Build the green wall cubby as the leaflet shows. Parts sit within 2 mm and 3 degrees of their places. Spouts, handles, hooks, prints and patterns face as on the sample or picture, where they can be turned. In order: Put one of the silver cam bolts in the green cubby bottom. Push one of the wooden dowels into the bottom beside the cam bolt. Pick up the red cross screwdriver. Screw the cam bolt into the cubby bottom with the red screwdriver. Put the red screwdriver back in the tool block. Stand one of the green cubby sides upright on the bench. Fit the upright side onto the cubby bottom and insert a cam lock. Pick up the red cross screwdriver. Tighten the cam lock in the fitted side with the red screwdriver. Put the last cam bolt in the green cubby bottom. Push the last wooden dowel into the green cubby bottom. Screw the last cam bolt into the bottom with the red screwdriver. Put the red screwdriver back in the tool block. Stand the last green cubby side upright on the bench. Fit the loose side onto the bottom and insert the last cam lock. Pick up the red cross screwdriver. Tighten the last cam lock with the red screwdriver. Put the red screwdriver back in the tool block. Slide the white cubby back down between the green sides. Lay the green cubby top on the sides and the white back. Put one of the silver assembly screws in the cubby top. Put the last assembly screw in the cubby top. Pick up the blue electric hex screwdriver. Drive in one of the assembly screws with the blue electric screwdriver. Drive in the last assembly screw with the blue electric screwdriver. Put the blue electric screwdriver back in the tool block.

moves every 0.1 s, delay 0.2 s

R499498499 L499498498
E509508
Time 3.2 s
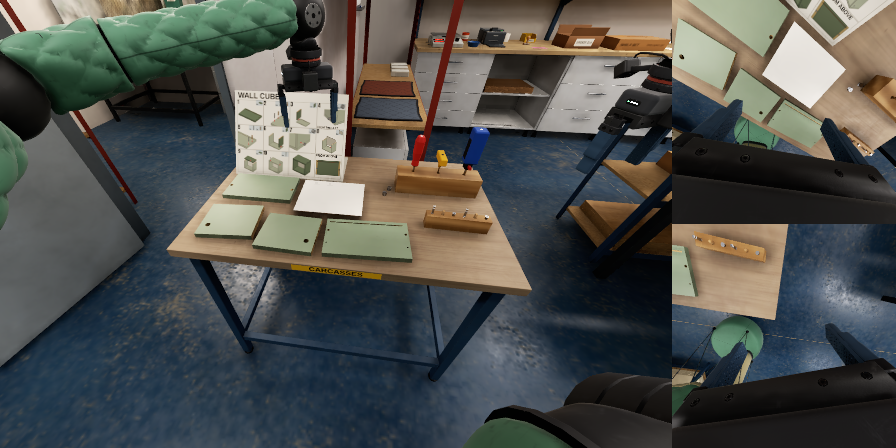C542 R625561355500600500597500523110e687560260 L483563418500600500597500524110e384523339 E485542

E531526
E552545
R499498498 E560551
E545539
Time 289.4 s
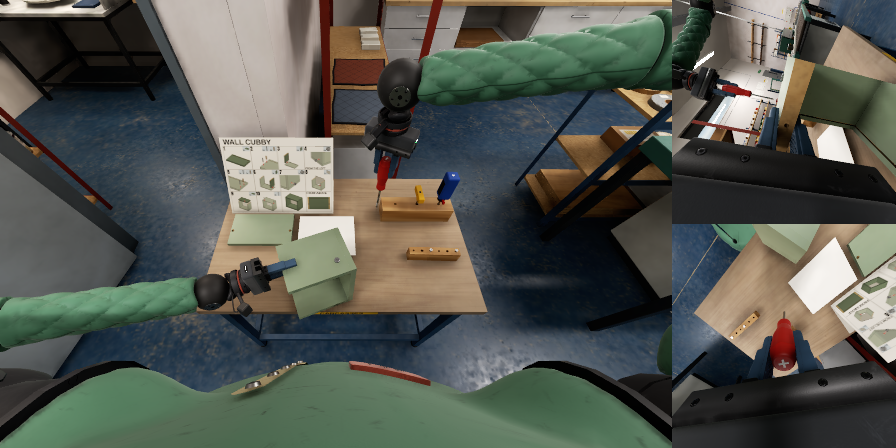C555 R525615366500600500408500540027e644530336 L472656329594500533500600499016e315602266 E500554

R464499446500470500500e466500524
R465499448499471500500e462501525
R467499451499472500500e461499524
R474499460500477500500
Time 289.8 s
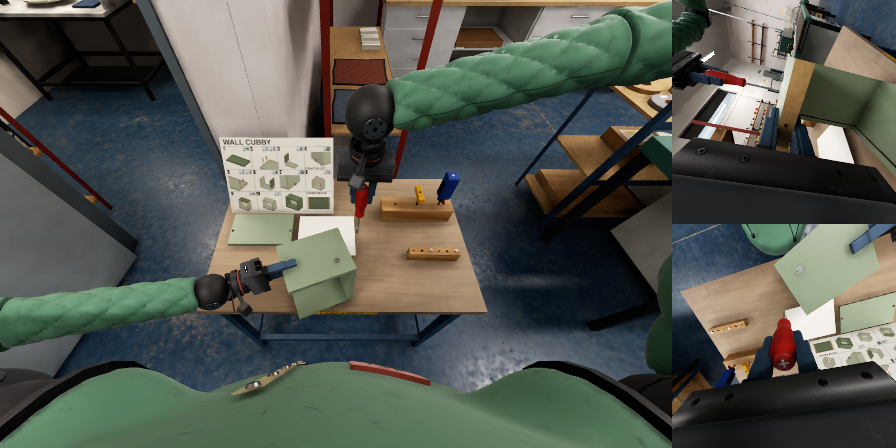C555 R509616343501600500400501495027e630529346 L472656329595500533500600499016e315602266 E500554

R481498469500483501500
R489498480499490501500
R496499490499495500500
R500499497500498500500
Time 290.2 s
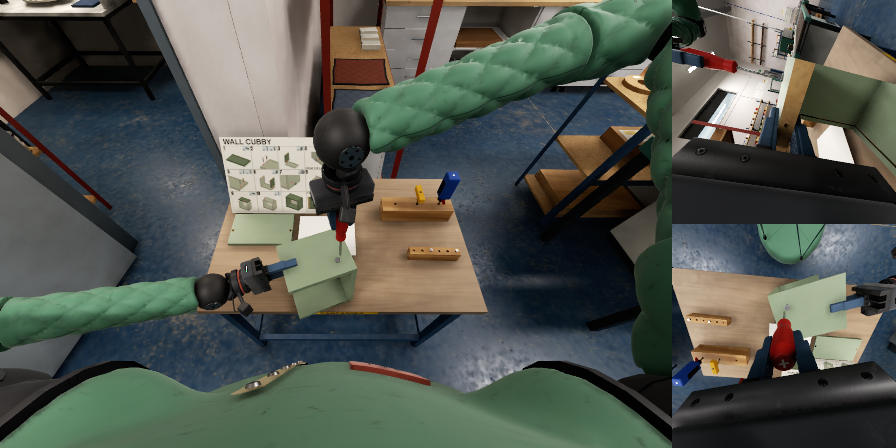C555 R500615330501600500405501468027e619528353 L473655329595500533500600499016e316602266 E500554

hold
R501499499
hold
hold
hold
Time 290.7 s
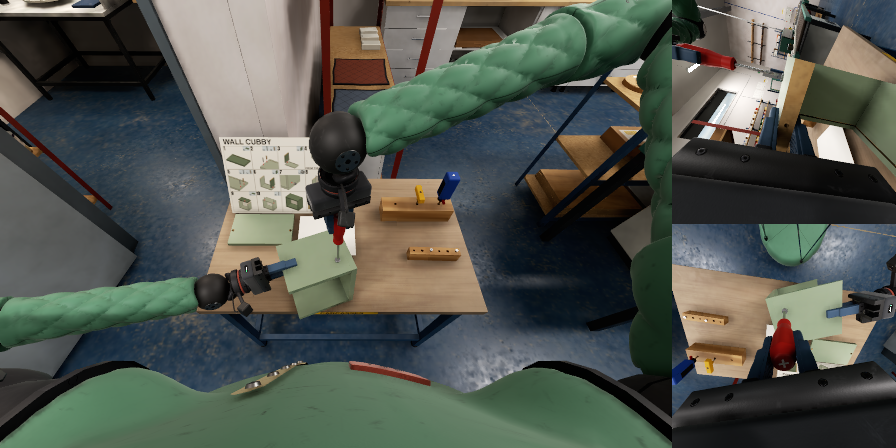C555 R499615329501600500406501466027e618528353 L472655329594500533500600499016e315602266 E500554

hold
R500501499500503500500
R500504500501505500500
R500504500
R501503499
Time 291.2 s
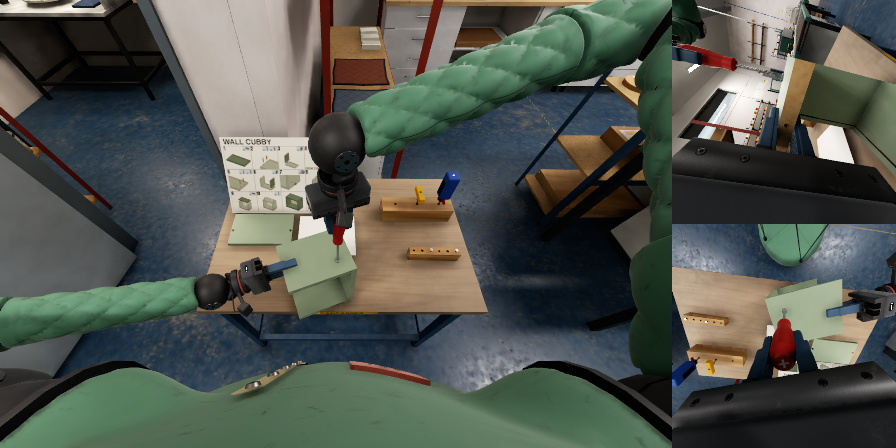C555 R499616330501600500405501470027e618528354 L472655329595500533500600499016e316602266 E500554

R501503499
R501504499
R501504499
R501504499
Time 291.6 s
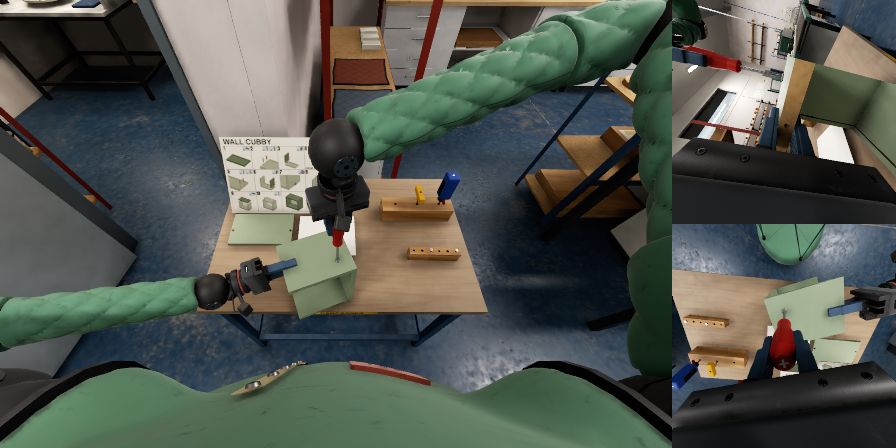C555 R499618330501600500404501471027e617529354 L472655329594500533500600499016e316602266 E500554

R501506499
R501508499500503500500
R501508499500513500500
R502508499501525500500
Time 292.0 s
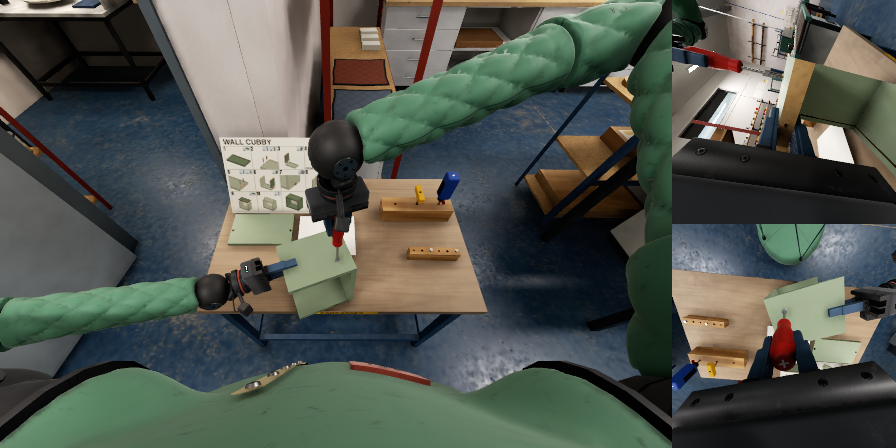C555 R499618330501600500404501472027e617530355 L472656329594500533501600500016e316602267 E500554

R502508499501537500500e501509502
R502508499501545500500e501509502
R502508499501548500500e501511502
R502508499501548500500e500512501
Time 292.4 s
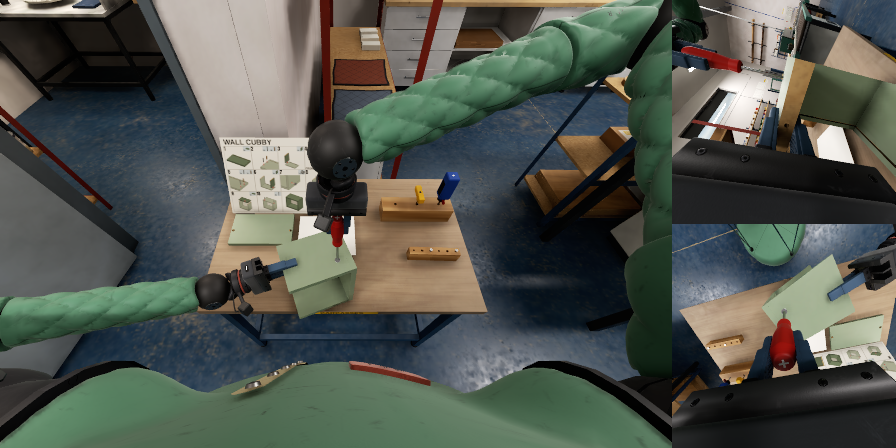C555 R499619330502600500401502513027e617531355 L472656329594500533501600499016e316602267 E500554

R502508499501548500500e500512501
R502508499501547500500e500512501
R502508499501548500500e500512501
R502508499501548500500e500513501
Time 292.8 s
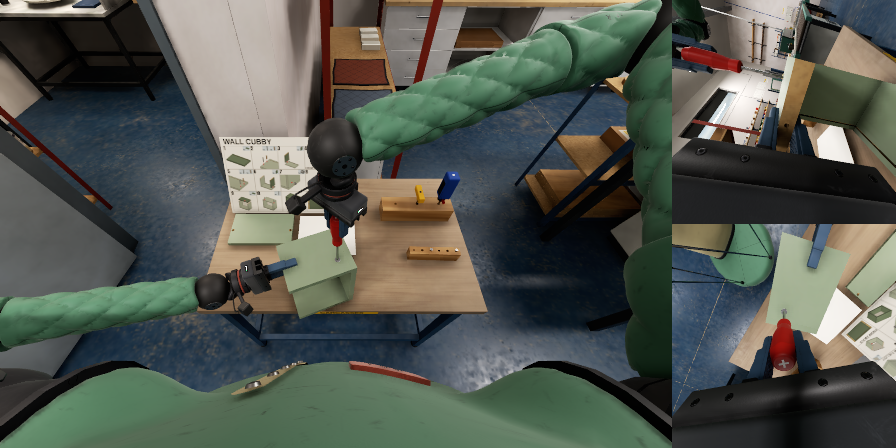C555 R499618331502600499440502580027e618533355 L472656329594500533500600499016e316602267 E500554

R502508498501549500500e500514501
R502508498501548500500e500513501
R502508498501548500500e502512501
R502508498501546500500e502511501
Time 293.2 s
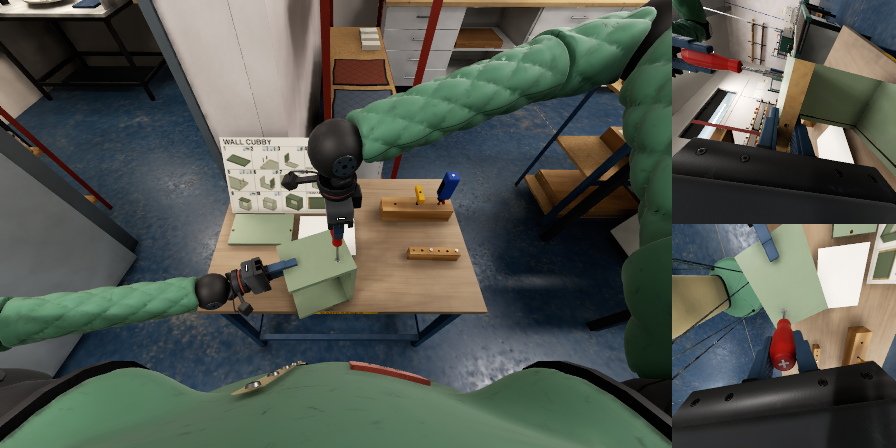C555 R499618330501600499508501600027e618536355 L472656329594500533501600499016e316602267 E500554

R502508499501542500500e502511501
R502508499500534500500e501512500
R502508499500520500500e500511500
Re500507501
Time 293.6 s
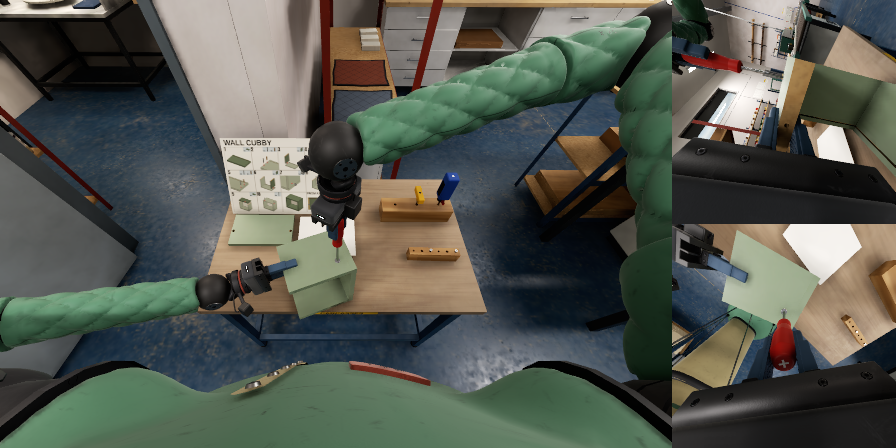C555 R499619330501600499562500578027e619538354 L472656329594500533501600499016e316602267 E500554

hold
hold
hold
R502508498500504500500
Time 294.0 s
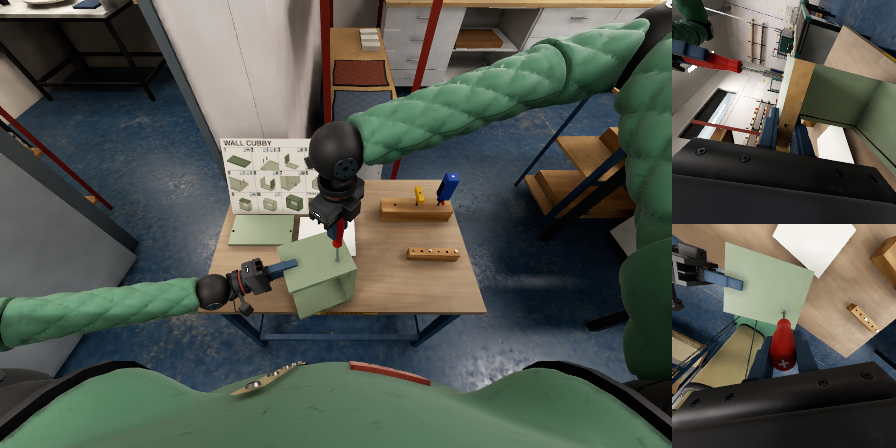C555 R499619330501600499567500575027e619539354 L472657329594500533501600499016e316603267 E500554

R502508498501507500500
R502508498501508500500
R502508499500508500500
R502508499500509500500
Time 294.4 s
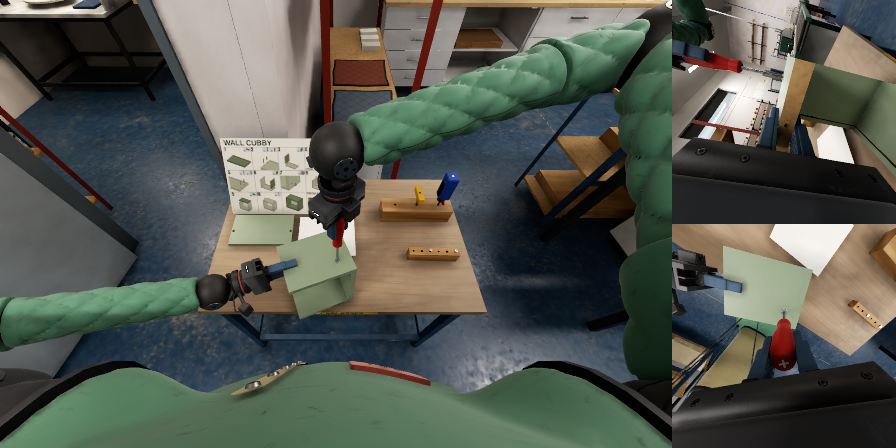C555 R499619330501600499572500569027e619539354 L472657329594500533501600499016e316602267 E500554

R502508498500508500500
R502508498500508500500
R502508499500508500500
R502508499500509500500
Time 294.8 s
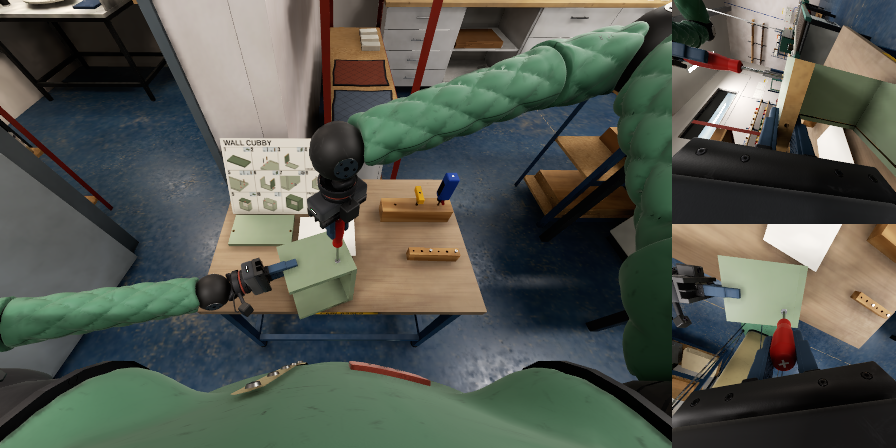C555 R499619330501600499580500560027e620540354 L472657329595500533500600500016e316602267 E500554

R502508498500508500500
R502508498501508500500
R502508498501508500500
R502508499500508500500
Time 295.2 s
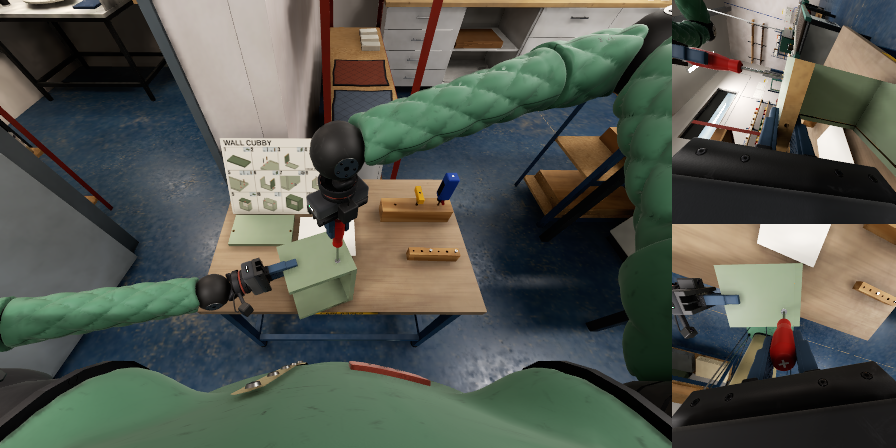C555 R499619330500600499587500550027e620541354 L472657329594500533500600499016e316602267 E500554

R502508499500508500500
R502508499500509500500
R501508498500509500500e496505501
R501508498501509500500
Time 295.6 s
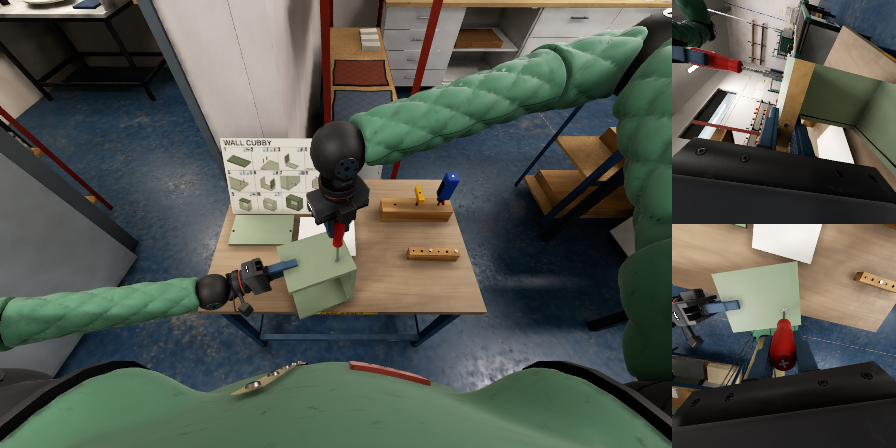C555 R499619330500600499592500540027e620542354 L472656329595500532500600500016e316602267 E500554

R501508498501509500500
R502508499500508500500
R502508499500506500500
R501499499500499500500 L501498499500500500500
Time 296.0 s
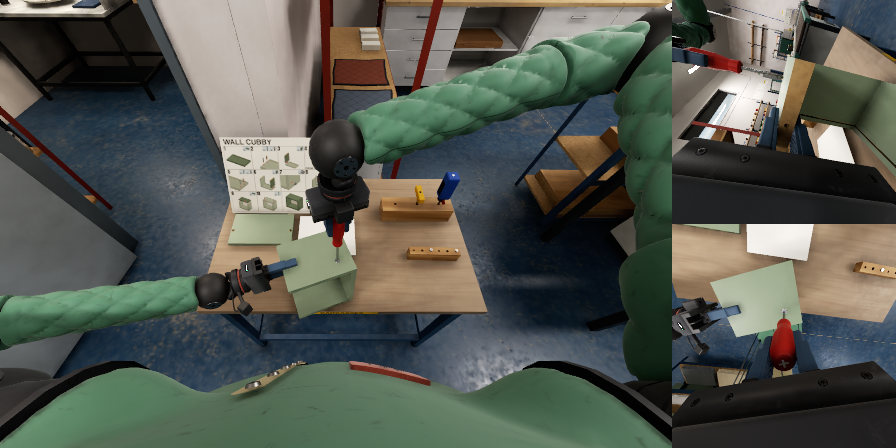C555 R499618330501600499595500532027e620540354 L472656329595500532500600500016e316602268 E500554

hold
hold
hold
R502499497
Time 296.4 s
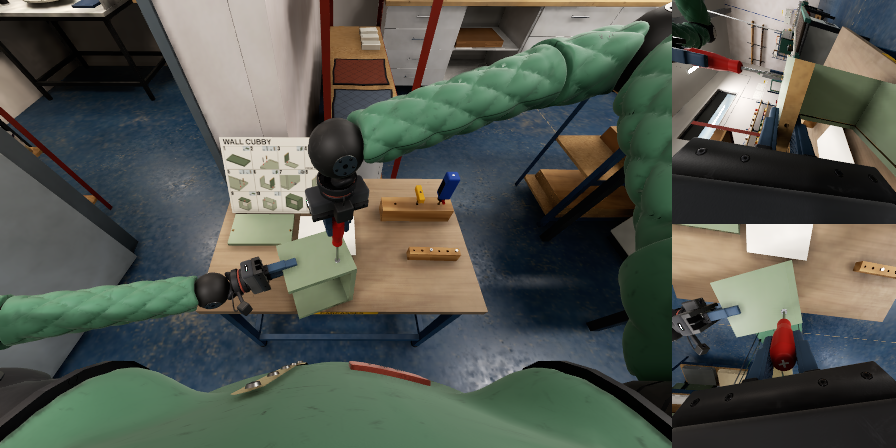C555 R499618330501600498595500532027e620540354 L472655329595500532500600500016e316601267 E500554

hold
R501498498
R501496499
R501494499 L501499499
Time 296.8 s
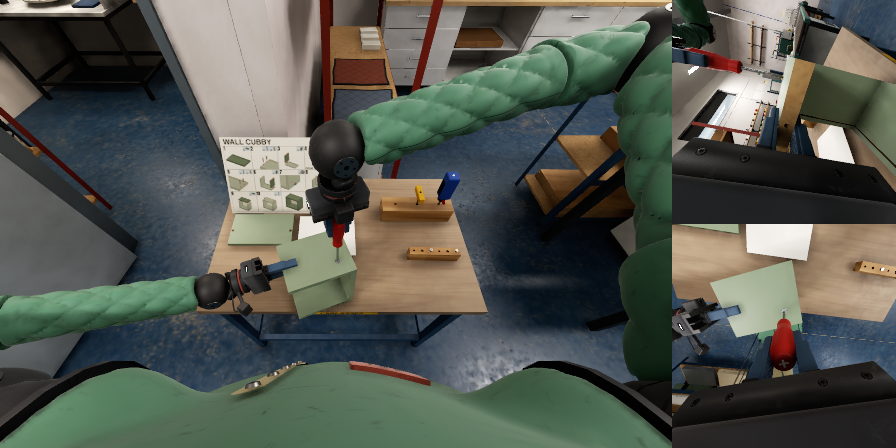C555 R499618329501600499595500532027e620540354 L472655328595500532500600500016e315601267 E500554

R501492499500499500500
R501489498
R501486498500499500500
R501487499
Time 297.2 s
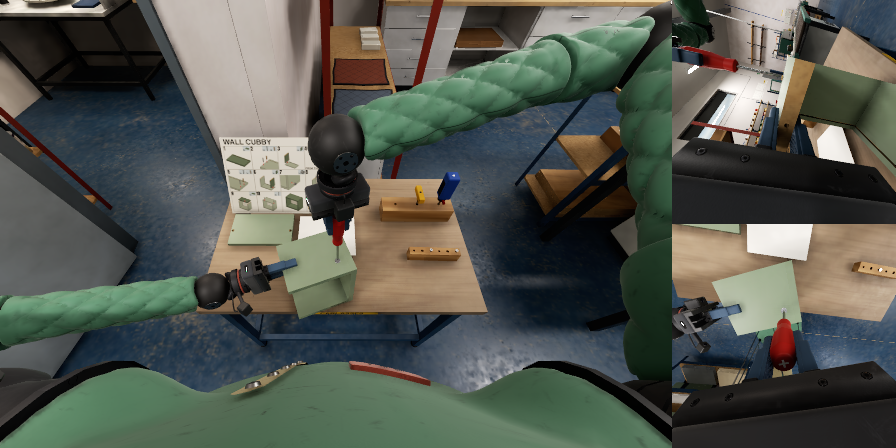C555 R499615329501600499594500533027e620538353 L472655329595500532500600500016e316601267 E500554

R501491499
R501495499
hold
hold
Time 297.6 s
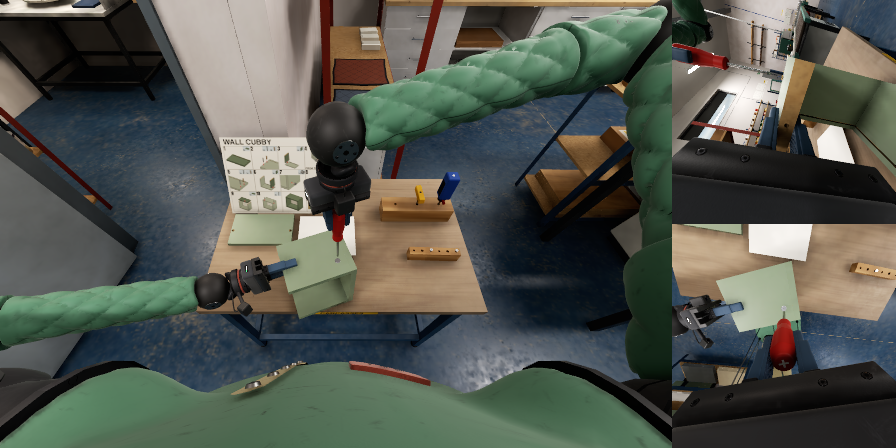C555 R499611329501600499594499533027e620536353 L472655329595500532500600500016e316601267 E500554

hold
R502499499
R503498501
R505498504501501501500
R509497507
R513497510500502500500
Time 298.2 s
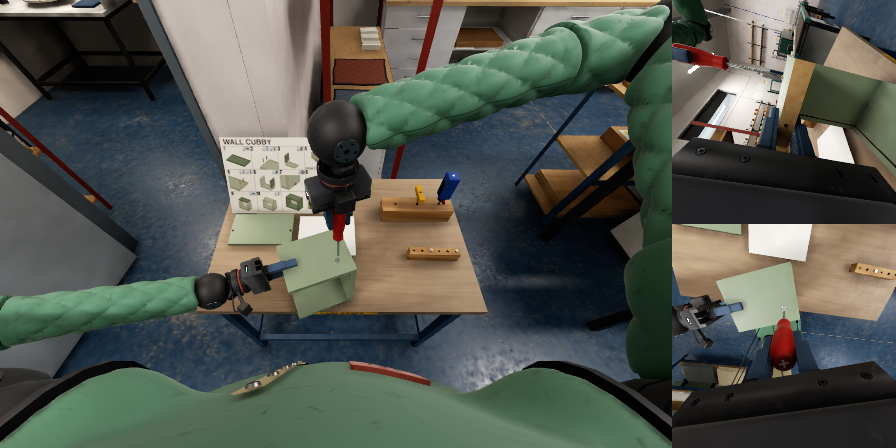C555 R500611330501600499594500533027e622536352 L472655329595500532500600500016e316601267 E500554

R516496513500503500500
R520495516500503501500e525508486
R524495518501504501500e530509483
R527495519501505500500e530508482
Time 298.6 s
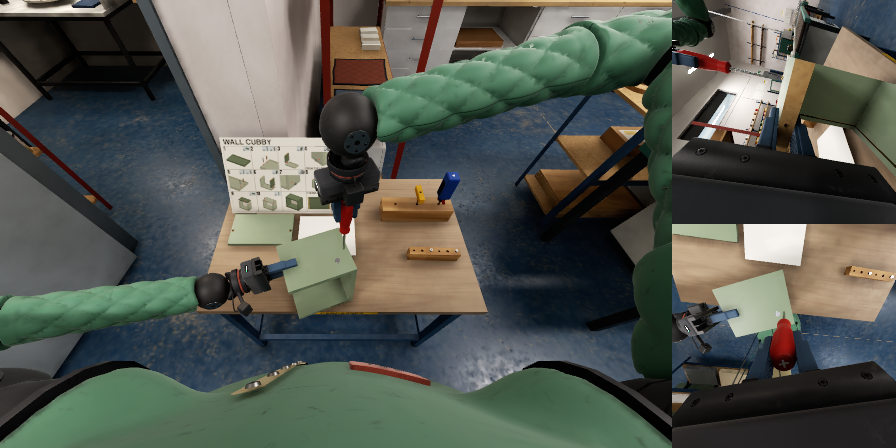C555 R504610335500600499595500531027e627536349 L472655329595500532500600500016e316601267 E500554

R531494521501505500500e531508479
R534494522500505500500e534507476
R537495521500505500500e533506474
R540495520501506500500e532510472
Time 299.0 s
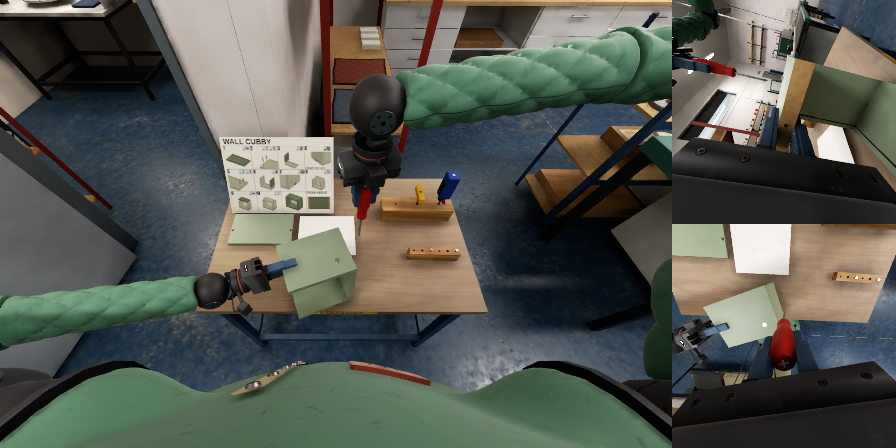C555 R517608345499600500597501523027e644539337 L472655329595500532500600500016e315601267 E500554

R542495519501506500500
R544495517500506500500
R544495515500506500500
R544495513501505499500e528507468
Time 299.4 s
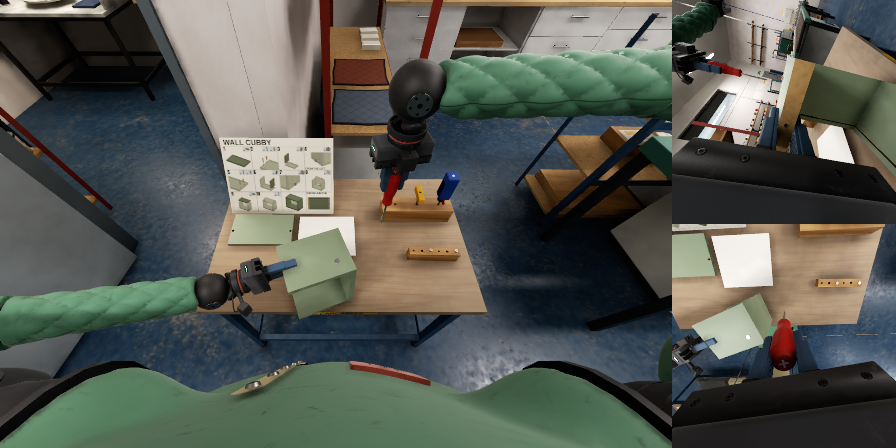C555 R534607353499600500599501515027e659543323 L472656329595500532500600500016e315601267 E500554

R544496511501505499500e524509469
R541496509500505500500
R539496507500505500500
R536497504500504499500
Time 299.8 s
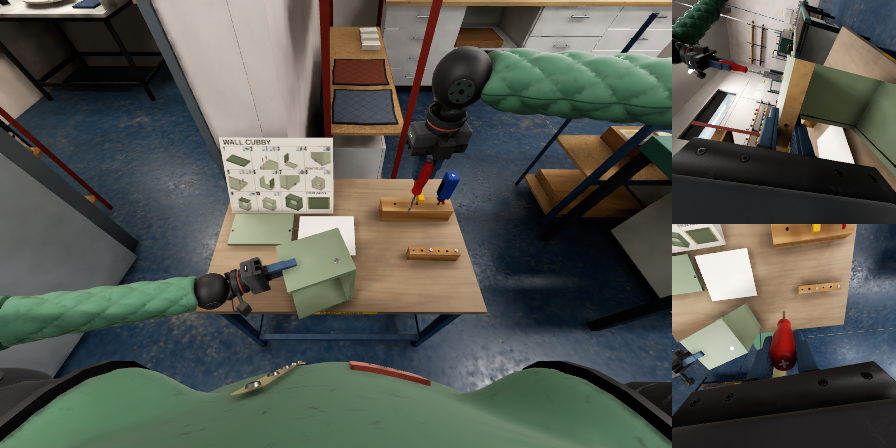C555 R551606358499600501600501508027e668544311 L472656329595500532500600500016e315601267 E500554

R531497502500503499500
R526497502500503499500
R521497501500503500500
R516497500500502500500
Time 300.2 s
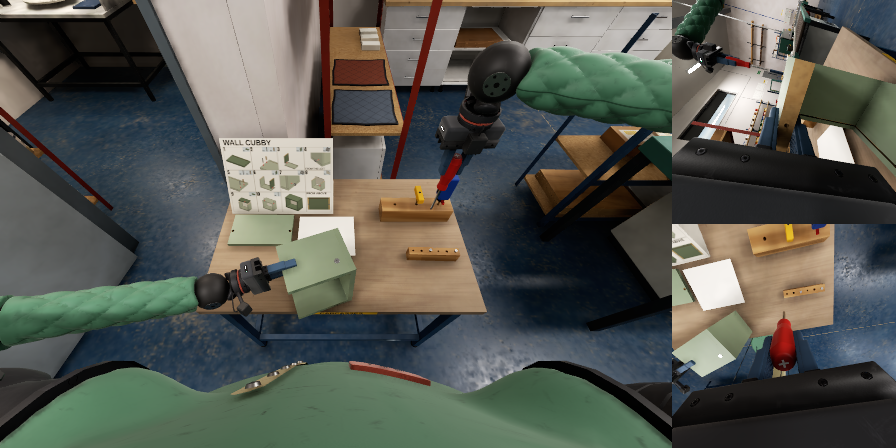C555 R568605361500600500600500501027e677546296 L472656329595500532500600500016e315601267 E500554

R510498500
R504498499
hold
R500499499500501500500
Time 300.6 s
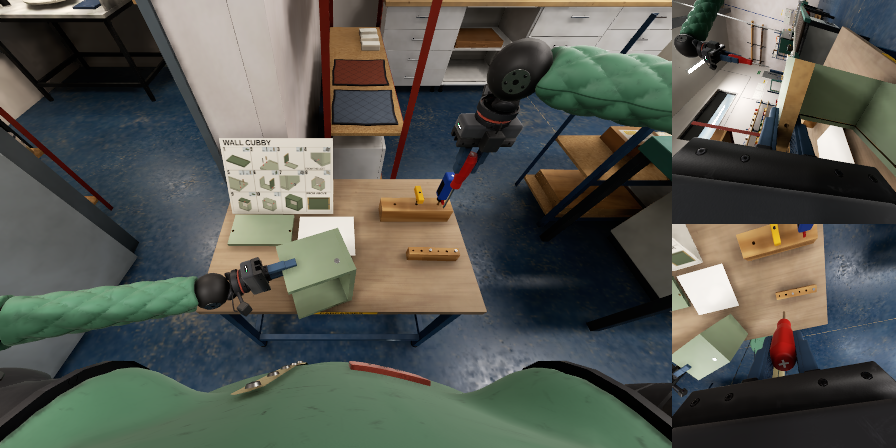C555 R573604362500600500600500499027e679546293 L472656329595500532500600500016e315601268 E500554

R500499499
R500498499500500500500
R504498498
R509497498
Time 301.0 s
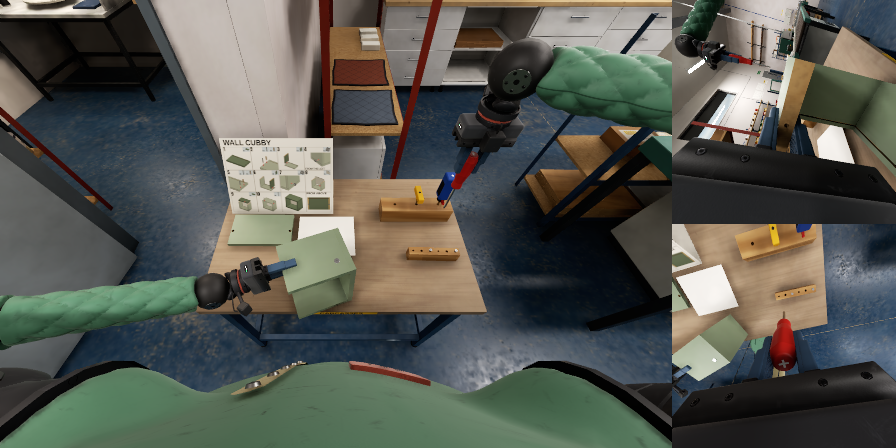C555 R574605362500600500600500498027e679546292 L472656329595500532500600500016e315601267 E500554

R520496498
R531494499
R542493499
R549493499
